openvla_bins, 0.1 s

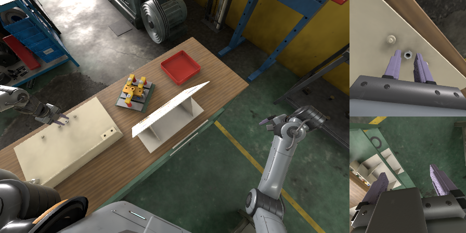R 475 79 667, 0 36 93, 36 87 -34, 94. L -659 24 782, 0 37 93, 34 -87 34, 30. Base. Camera 776, 0 -36 -93

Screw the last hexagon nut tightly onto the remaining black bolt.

128 128 128 128 128 128 255 127 129 131 128 128 128 82 128 128 128
